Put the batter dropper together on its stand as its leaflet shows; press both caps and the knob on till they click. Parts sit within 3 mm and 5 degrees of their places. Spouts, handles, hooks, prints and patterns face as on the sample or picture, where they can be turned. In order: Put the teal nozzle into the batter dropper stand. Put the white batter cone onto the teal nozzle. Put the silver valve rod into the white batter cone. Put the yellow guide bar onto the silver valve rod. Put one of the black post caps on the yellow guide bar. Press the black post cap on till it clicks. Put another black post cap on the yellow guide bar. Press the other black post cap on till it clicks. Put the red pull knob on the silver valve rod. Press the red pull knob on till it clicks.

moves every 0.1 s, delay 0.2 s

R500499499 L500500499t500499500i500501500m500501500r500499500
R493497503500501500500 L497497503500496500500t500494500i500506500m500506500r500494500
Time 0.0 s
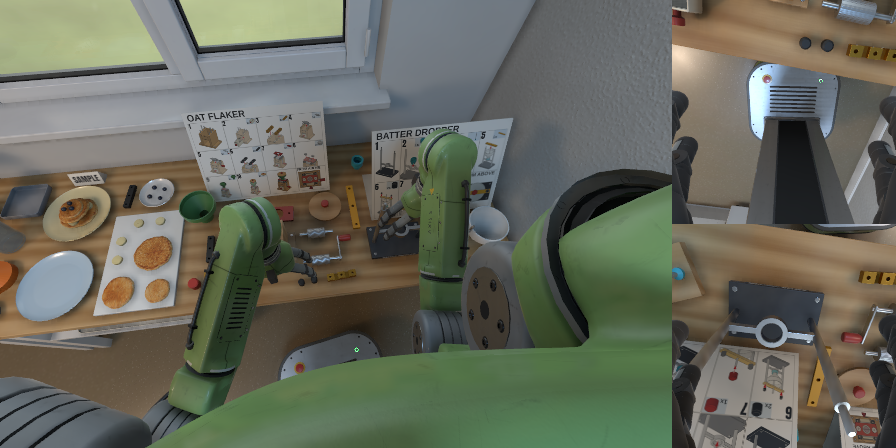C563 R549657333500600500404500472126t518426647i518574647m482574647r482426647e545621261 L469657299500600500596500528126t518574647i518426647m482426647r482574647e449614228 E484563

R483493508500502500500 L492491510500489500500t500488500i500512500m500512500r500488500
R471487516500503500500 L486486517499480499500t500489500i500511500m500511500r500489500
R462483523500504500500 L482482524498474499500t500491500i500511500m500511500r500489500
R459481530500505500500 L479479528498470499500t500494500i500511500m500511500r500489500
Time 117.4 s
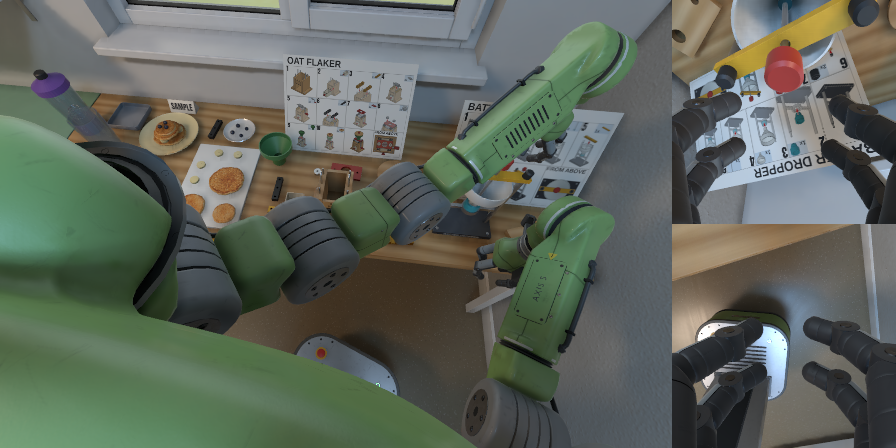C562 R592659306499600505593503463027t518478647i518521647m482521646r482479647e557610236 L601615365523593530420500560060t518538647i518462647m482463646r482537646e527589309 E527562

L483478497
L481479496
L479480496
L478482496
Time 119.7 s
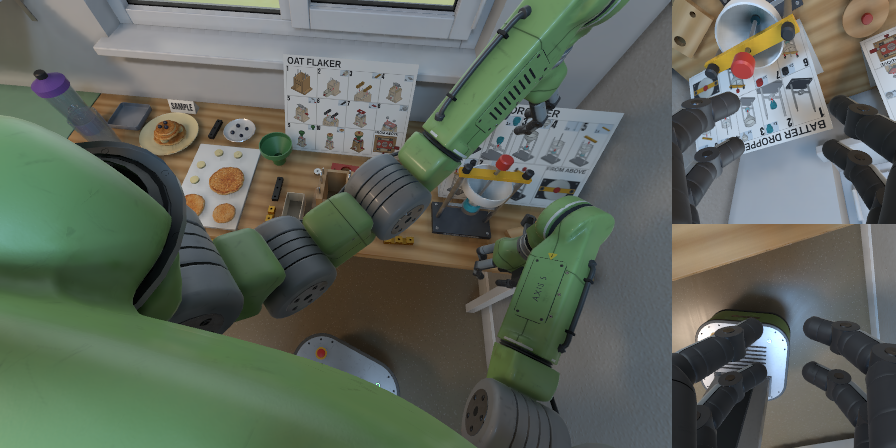C562 R592659306499600505593503463027t518478647i518521647m482521646r482479647e557610236 L581592362523593530420500560060t518538647i518462647m482462646r482538646e519585309 E527562

done
